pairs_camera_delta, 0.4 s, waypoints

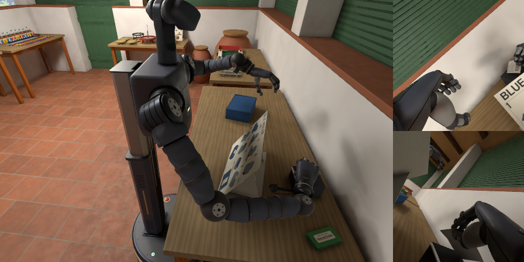R 442 148 900, 36 0 93, 22 -97 -9, 0, tips 16 41 123, 23 53 125, 5 52 124, -10 40 58, -21 40 53. L 362 -198 1063, 39 85 35, -80 12 59, 56, tips 15 -11 124, 21 -82 125, 4 -82 125, -12 -83 122, -27 -85 109. Base. Camera 780, 0 -82 -57

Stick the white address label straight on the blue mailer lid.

R: position x=+10 y=-49 z=-34 rotation rx=-0.1 ry=-0.2 rz=-0.1 thumb thumb_x=+1 thumb_y=+11 thumb_z=-4 index index_x=-1 index_y=-6 index_z=-2 middle middle_x=+0 middle_y=-5 middle_z=-2 ring ring_x=+0 ring_y=+0 ring_z=-1 little little_x=+0 little_y=+0 little_z=-1 | L: position x=+0 y=-1 z=+1 rotation rx=+0.1 ry=+0.3 rz=+0.6 grip=+1 thumb thumb_x=+0 thumb_y=+0 thumb_z=+0 index index_x=+0 index_y=+0 index_z=+0 middle middle_x=+0 middle_y=+0 middle_z=+1 ring ring_x=+0 ring_y=-1 ring_z=+0 little little_x=+0 little_y=+0 little_z=+0 | base forward=+0 left=+0 turn_left=+0.0
